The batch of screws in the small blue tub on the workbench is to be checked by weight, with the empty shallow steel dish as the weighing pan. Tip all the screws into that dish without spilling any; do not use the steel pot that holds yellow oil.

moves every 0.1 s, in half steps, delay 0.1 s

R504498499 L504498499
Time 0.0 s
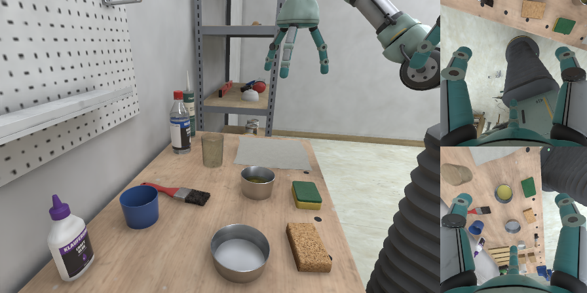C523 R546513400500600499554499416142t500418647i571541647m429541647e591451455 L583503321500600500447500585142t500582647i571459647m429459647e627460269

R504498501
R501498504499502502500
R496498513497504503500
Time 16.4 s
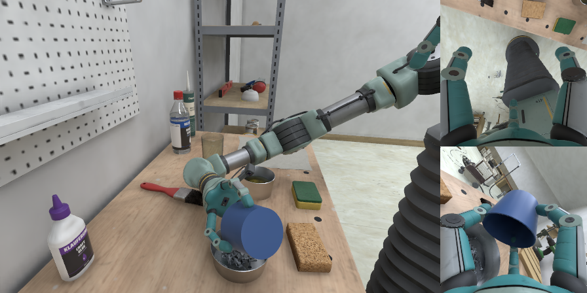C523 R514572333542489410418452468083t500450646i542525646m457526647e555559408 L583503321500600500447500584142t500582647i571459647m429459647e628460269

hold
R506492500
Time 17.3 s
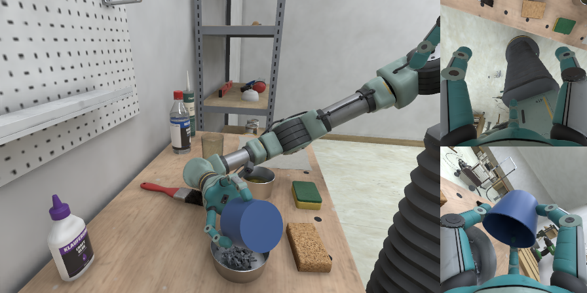C523 R514571333542486410418453469083t500450646i542525646m457526647e555559408 L583503321500600500447500584142t500582647i571459647m429459647e628460269

R508494500
hold
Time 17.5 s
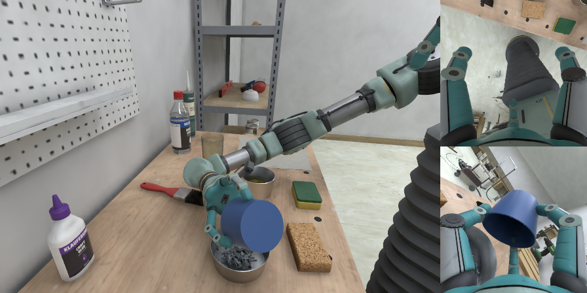C523 R514571333542486410418453469083t500450646i542525646m457526647e555560408 L583503321500600500447500584142t500582647i571459647m429459647e628460269

hold
hold
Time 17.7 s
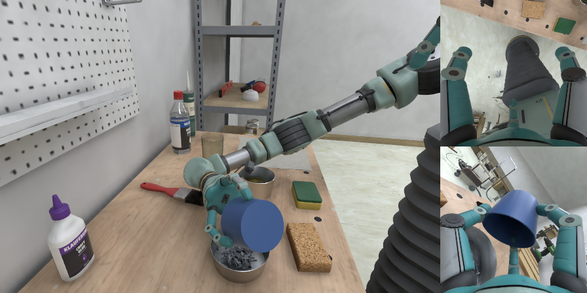C523 R514571333542486410418452469083t500450646i542525646m457526647e555560408 L583503321500600500447500584142t500582647i571459647m429459647e628460269

R507494498507500504500
R508494494516500509500
R509492492525500516500
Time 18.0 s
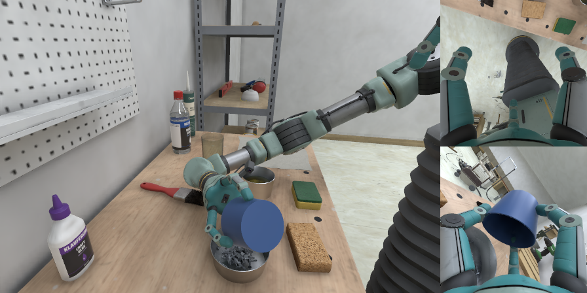C523 R515571333542487410418452469083t500450646i542525646m457526647e555560409 L583503321500600500447500584142t500582647i571459647m429459647e628460269

R509492490532498520500
R508492488537498523500
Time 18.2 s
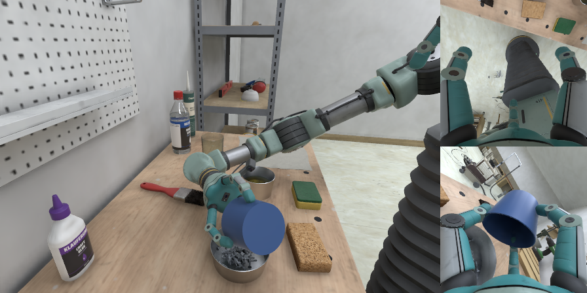C523 R515571332542495410420451465083t500450646i542525646m457526647e555559412 L583503321500600500447500584142t500582647i571459647m429459647e628460269

R505490489538496526500
R503490488538496528500
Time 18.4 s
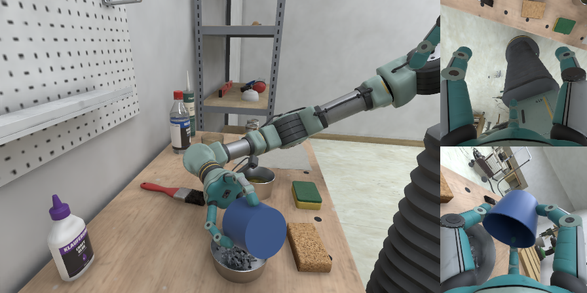C523 R515571331543507410423450459083t500450646i542525646m457526647e554557414 L583503322500600500447500584142t500582647i571459647m429459647e628460269

R503488490537494530500
R500488492537494530500
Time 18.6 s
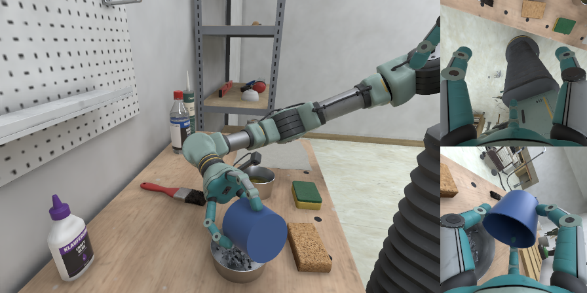C523 R515571330543521412428449453083t500450646i542525646m457526647e553554416 L583503322500600500447500584142t500582647i571459647m429459647e628460269

R499488496536492532500
R497488497534490533500
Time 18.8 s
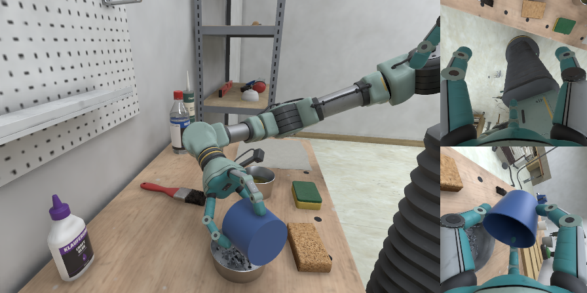C523 R515570330542538417435449444083t500450646i542525646m457526647e550548417 L583503321500600500447500584142t500582647i571459647m429459647e628460269

R495486496534488533500
R495486496532488534500
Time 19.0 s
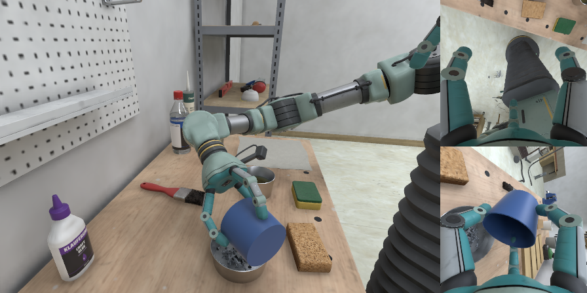C523 R515570330540547421440449439083t500450646i542525646m457526647e549546417 L583503321500600500446500584142t500582647i571459647m429459647e628460269

R494486498532486534500i475486494m526483493
R494488500529484536500
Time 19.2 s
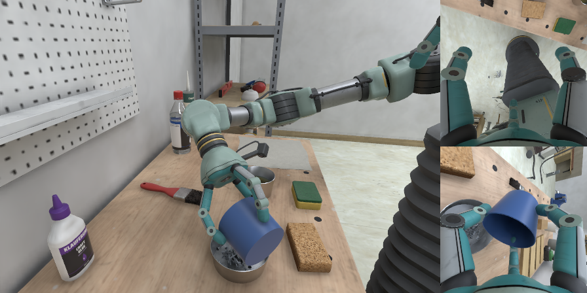C523 R514569329538558428448449431083t500450646i542525646m457526647e547541416 L583503321500600500447500584142t500582647i571459647m429459647e628460269

R491486502527484535500
R491488503527482535500
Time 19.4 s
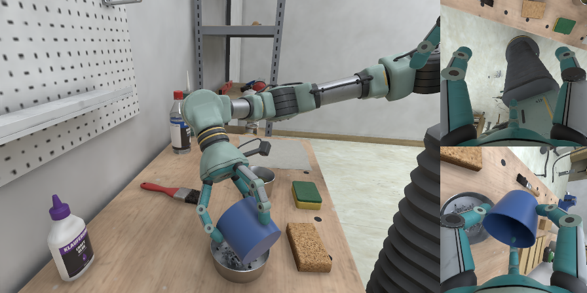C523 R513569330534568435456451425083t500450646i542525646m457525646e546537415 L583503321500600500447500584142t500582647i571459647m429459647e628460269

R488486505527482535500
R482486511525480537500
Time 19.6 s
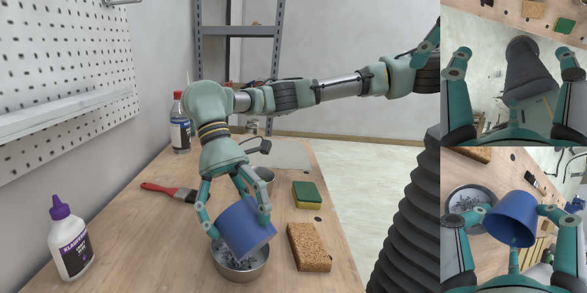C523 R511568330529576443465453419083t500450646i542525646m457525646e544533414 L583503321500600500447500584142t500582647i571459647m429459647e628460269

R472484517523478536500
R461484526521476535500
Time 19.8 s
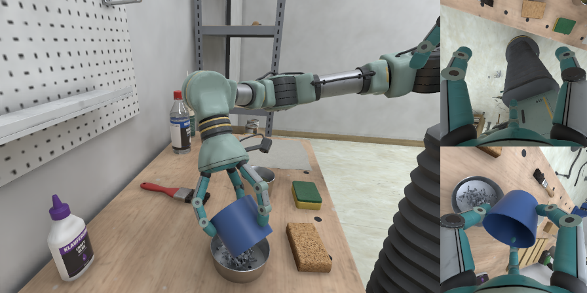C523 R509568332522585452478457413083t500450646i542525646m457525646e543527412 L583503321500600500447500584142t500582647i571459647m429459647e628460269

R453484532521474535500
R447486538519472535500
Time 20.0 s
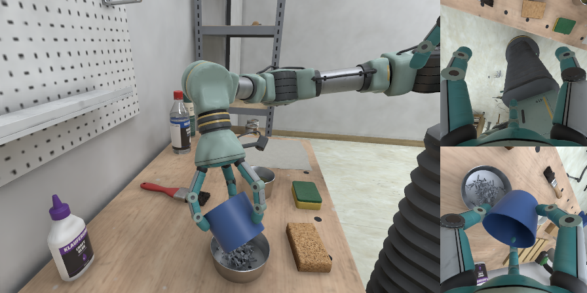C523 R505567334516590459489461409083t500450646i542525646m457525646e542523410 L583503321500600500447500584142t500582647i571459647m429459647e628460269

R442486541519472535500
R436490546519472533500
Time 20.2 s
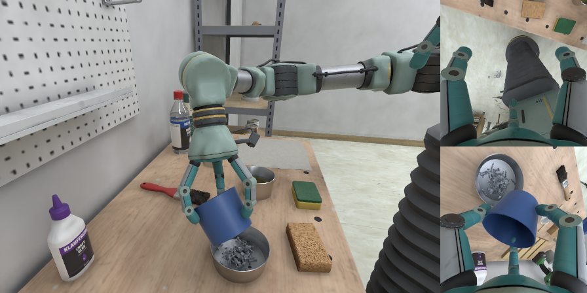C523 R501566337511593464498464407083t500450646i542525646m457525646e542521410 L583503321500600500447500584142t500582647i571459647m429459647e628460269

R434492547519472535500
R430498552519472535500
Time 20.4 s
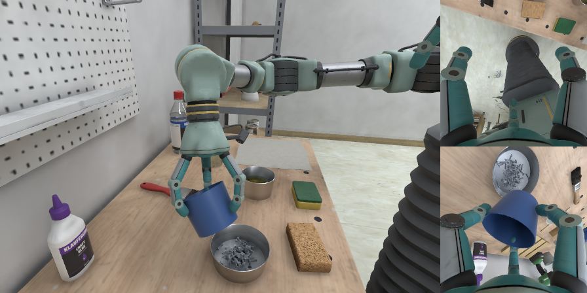C523 R493565342503596472512471405083t500450646i542525646m457525646e541517409 L583503322500600500447500584142t500582647i571459647m429459647e628460269

R428500554519472535500
R423506556518470532500
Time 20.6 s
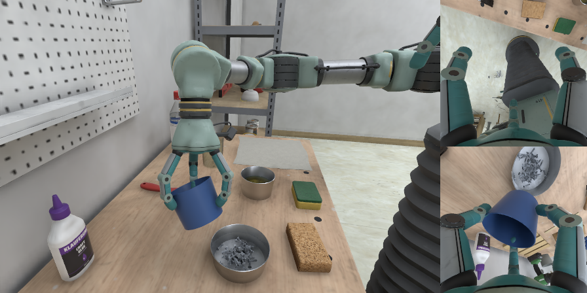C523 R489565345497597475520476405083t500450646i542525646m457525646e541516409 L583503321500600500447500584142t500582647i571459647m429459647e628460269

R422510558518470532500
R420518558518470532500
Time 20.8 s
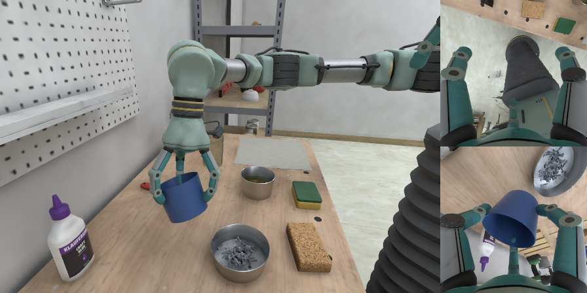C523 R479566351488597481533486407083t500450646i542525646m457525646e541515408 L583503322500600500447500584142t500582647i571459647m429459647e628460269

R422526558517470534500t499517499i476486494m527484493
R425536555518468532500
